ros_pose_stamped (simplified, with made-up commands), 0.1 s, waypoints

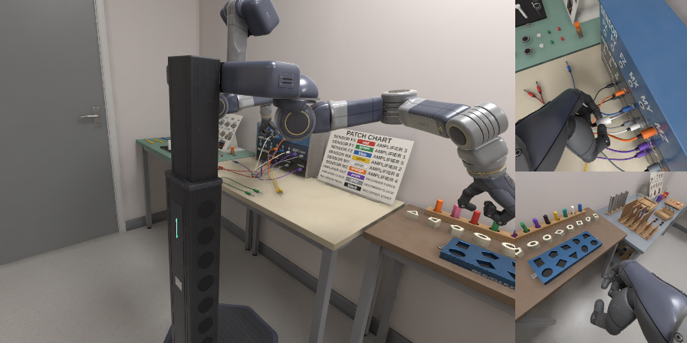R 243 -638 248, 30 32 -90, 42 -89 -18, 10, tips 17 29 106, 18 65 108, 6 43 74, -10 40 66, -21 39 59. L 602 373 208, 40 -45 -79, 0 -87 49, 1, tips 18 -36 106, 19 -58 107, 7 -45 63, -10 -44 55, -22 -42 50. Base. Camera -504 -718 496, 64 70 -30, 75 -66 6
right_pose: {position: {x: 0.2431, y: -0.6384, z: 0.2477}, orientation: {x: -0.955, y: -0.194, z: -0.183, w: 0.129}}
right_gripper: {position: 0.0104}
right_thumb: {thumb_x: 0.0171, thumb_y: 0.0288, thumb_z: 0.1061}
right_index: {index_x: 0.0177, index_y: 0.0654, index_z: 0.1078}
right_middle: {middle_x: 0.0065, middle_y: 0.0431, middle_z: 0.0744}
right_ring: {ring_x: -0.0096, ring_y: 0.0404, ring_z: 0.0658}
right_little: {little_x: -0.0210, little_y: 0.0394, little_z: 0.0594}
left_pose: {position: {x: 0.6024, y: 0.3733, z: 0.2077}, orientation: {x: 0.946, y: 0.051, z: 0.199, w: 0.251}}
left_gripper: {position: 0.0009}
left_thumb: {thumb_x: 0.0180, thumb_y: -0.0356, thumb_z: 0.1059}
left_index: {index_x: 0.0187, index_y: -0.0583, index_z: 0.1073}
left_middle: {middle_x: 0.0066, middle_y: -0.0448, middle_z: 0.0628}
left_ring: {ring_x: -0.0103, ring_y: -0.0436, ring_z: 0.0553}
left_little: {little_x: -0.0220, little_y: -0.0420, little_z: 0.0502}
base: {forward: 0.0000, left: 0.0000, turn_left: 0.000}

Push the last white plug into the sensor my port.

right_pose: {position: {x: 0.2438, y: -0.6379, z: 0.2485}, orientation: {x: -0.955, y: -0.194, z: -0.183, w: 0.129}}
right_gripper: {position: 0.0103}
right_thumb: {thumb_x: 0.0172, thumb_y: 0.0288, thumb_z: 0.1061}
right_index: {index_x: 0.0172, index_y: 0.0662, index_z: 0.1071}
right_middle: {middle_x: 0.0065, middle_y: 0.0431, middle_z: 0.0745}
right_ring: {ring_x: -0.0096, ring_y: 0.0405, ring_z: 0.0652}
right_little: {little_x: -0.0216, little_y: 0.0394, little_z: 0.0595}
left_pose: {position: {x: 0.6164, y: 0.3743, z: 0.1990}, orientation: {x: 0.947, y: 0.046, z: 0.198, w: 0.249}}
left_gripper: {position: 0.0000}
left_thumb: {thumb_x: 0.0195, thumb_y: -0.0454, thumb_z: 0.1010}
left_index: {index_x: 0.0204, index_y: -0.0495, index_z: 0.1028}
left_middle: {middle_x: 0.0066, middle_y: -0.0451, middle_z: 0.0623}
left_ring: {ring_x: -0.0104, ring_y: -0.0438, ring_z: 0.0549}
left_little: {little_x: -0.0213, little_y: -0.0411, little_z: 0.0508}
